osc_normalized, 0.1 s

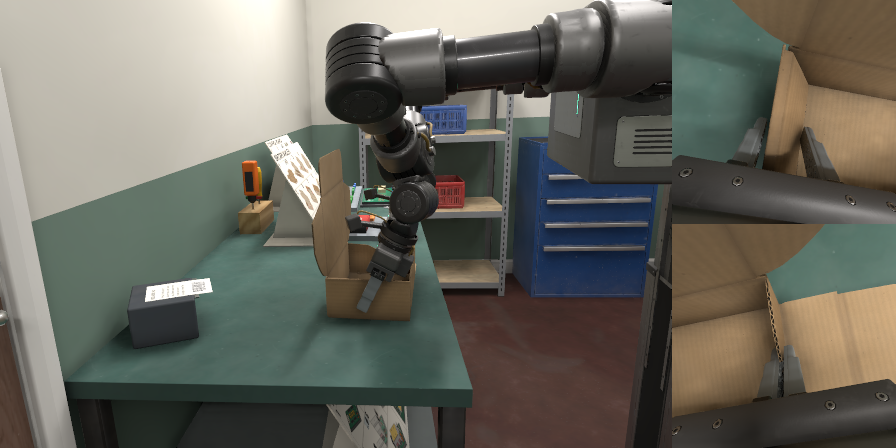R 492 -101 36, 42 2 -91, 7 -100 0, 3. L 483 120 35, 43 0 -90, -1 -100 0, 42. Base. Camera 329 951 396, 24 -94 -24, -97 -23 -4

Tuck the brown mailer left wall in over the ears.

[0.000, 0.000, 0.000, 0.000, 0.000, 0.000, 1.00, 0.002, 0.011, 0.001, -0.003, -0.003, -0.003, 0.45, 0.000, 0.000, 0.000]
